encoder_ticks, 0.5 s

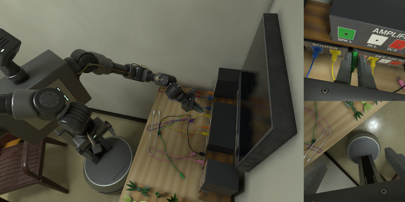R joints 147 -12 -131 96 -28 50 -155, 454 40 468, 0 0 -100, 1 -100 0, 110. L joints 9 42 7 96 -37 -53 -113, 584 572 177, 71 29 -64, 39 -92 0, 13. Torso joints 856. Base. Camera 835 32 1084, -47 37 -80, 74 66 -13
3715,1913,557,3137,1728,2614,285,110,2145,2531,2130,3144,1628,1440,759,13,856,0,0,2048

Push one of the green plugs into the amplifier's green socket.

3716,1914,559,3139,1727,2613,287,110,2183,2542,2110,3054,1673,1480,715,0,856,0,0,2048
